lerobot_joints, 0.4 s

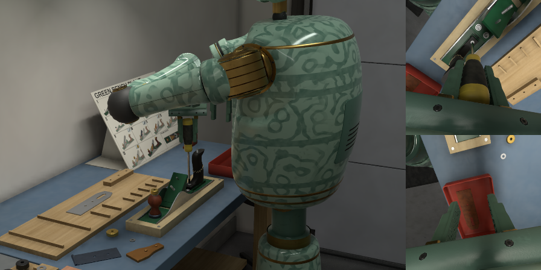R joints 88 58 -93 140 114 -105 26, 339 -208 1092, 1 1 -100, 100 -1 1, 42. L joints 75 13 -83 115 118 -124 -97, 354 -5 1076, 0 -1 -100, 87 50 -1, 29. Torso joints 457. Base. Camera -441 1504 1616, 42 -86 -30, -90 -44 0
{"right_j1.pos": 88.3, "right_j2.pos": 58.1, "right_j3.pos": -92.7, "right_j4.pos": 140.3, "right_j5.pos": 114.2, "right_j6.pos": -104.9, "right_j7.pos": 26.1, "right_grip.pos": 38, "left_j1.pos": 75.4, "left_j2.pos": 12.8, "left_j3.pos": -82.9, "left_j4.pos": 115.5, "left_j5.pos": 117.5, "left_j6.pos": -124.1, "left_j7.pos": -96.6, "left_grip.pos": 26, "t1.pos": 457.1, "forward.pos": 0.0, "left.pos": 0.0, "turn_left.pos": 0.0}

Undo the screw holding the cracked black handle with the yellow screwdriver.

{"right_j1.pos": 88.4, "right_j2.pos": 58.1, "right_j3.pos": -92.7, "right_j4.pos": 140.2, "right_j5.pos": 114.3, "right_j6.pos": -104.9, "right_j7.pos": 25.9, "right_grip.pos": 38, "left_j1.pos": 76.9, "left_j2.pos": 13.5, "left_j3.pos": -85.6, "left_j4.pos": 115.3, "left_j5.pos": 115.0, "left_j6.pos": -119.5, "left_j7.pos": -71.9, "left_grip.pos": 17, "t1.pos": 456.2, "forward.pos": 0.0, "left.pos": 0.1, "turn_left.pos": 0.0}
